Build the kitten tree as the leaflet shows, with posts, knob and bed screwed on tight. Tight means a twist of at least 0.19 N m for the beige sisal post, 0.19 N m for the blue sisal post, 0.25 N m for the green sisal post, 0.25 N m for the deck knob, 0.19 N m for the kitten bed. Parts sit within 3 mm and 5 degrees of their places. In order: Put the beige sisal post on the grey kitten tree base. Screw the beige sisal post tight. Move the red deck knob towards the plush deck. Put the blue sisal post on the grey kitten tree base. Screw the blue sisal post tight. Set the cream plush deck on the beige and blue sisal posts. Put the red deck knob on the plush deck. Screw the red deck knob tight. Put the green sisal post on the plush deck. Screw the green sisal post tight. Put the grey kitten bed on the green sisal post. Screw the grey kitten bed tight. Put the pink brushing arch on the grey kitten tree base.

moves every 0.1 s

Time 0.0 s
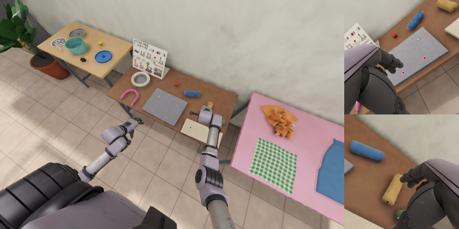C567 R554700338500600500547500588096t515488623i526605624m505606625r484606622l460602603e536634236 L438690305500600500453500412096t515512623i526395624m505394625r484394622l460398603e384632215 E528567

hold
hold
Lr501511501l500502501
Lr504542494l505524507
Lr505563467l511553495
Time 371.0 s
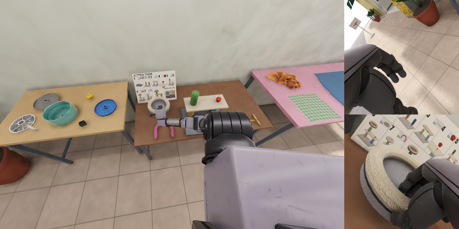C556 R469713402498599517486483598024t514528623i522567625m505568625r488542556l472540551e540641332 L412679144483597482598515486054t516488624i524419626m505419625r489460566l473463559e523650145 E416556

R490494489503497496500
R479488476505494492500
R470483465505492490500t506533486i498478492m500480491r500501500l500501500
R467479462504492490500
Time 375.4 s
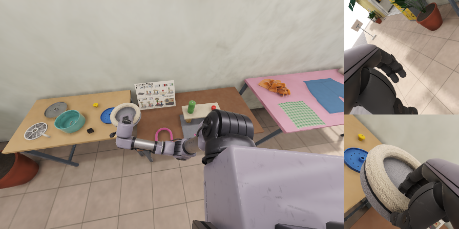C556 R422671347493598517460481590024t515527624i522567625m505567625r488543556l472540551e512651297 L411679144482597482598515486054t516488624i524419626m505419625r489460566l473463559e523650145 E416556

B455489480
B446487476
B443486475
B444487475
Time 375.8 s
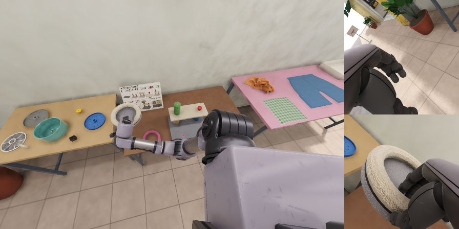C556 R422671347493598517460482590024t516527624i522567625m505566625r488543556l472540551e512651297 L412679144483597482598515486054t516488624i524419626m505419625r489460566l473463559e523649145 E416556

B450488477
R499498500 B460490482
L498499500 B474493488
B488497494
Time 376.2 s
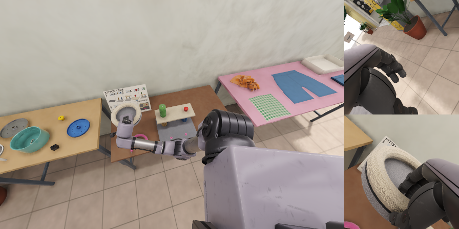C556 R423671347493598517460482590024t516527624i522567625m505566625r488543556l472540551e512651297 L412679144483597482598515486054t516488624i524419626m505419625r489460566l473463559e523649145 E416556

B492496496
B484490492
B471482484
B459476478
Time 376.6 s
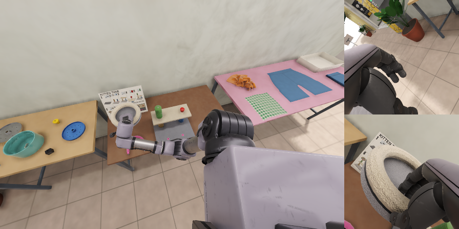C556 R422671347493598517460481590024t516527624i522566625m505566625r488543556l472540551e512651297 L411679144483597482598515486054t516488624i524419626m505419625r489460566l473463559e523649145 E416556

B451472475
B449471474
B449472474
B456475477
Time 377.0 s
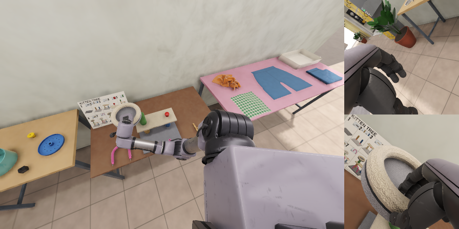C556 R423671347493598517460481590024t516527624i522566625m505566625r488543556l472540551e512651297 L412679144483597482598515486054t516488624i524419626m505419625r489460566l473463559e523649145 E416556

B466481482
B479488489
hold
hold
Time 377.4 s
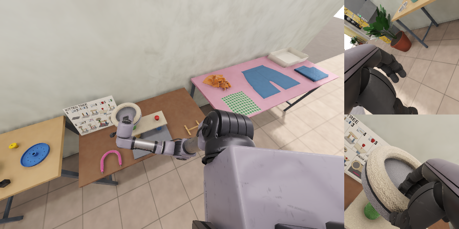C556 R423671347493598517460482590024t516527624i522566625m505566625r488543556l472540551e512651297 L412680144483597482598515486054t516488624i524419626m505419625r489460566l473463559e523649145 E416556

hold
hold
hold
hold
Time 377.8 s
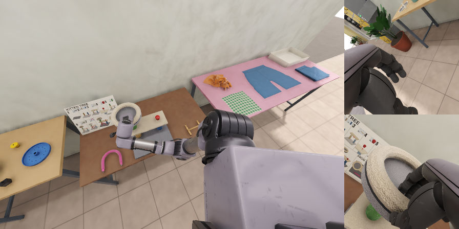C556 R422671347493598517460481590024t516527624i522566625m505566625r488543556l472540551e512651297 L412679144483597482598515486054t516488624i524419626m505419625r489460566l473463559e523649145 E416556

R500499500
R501503498
R502507496502500500500
R501510497
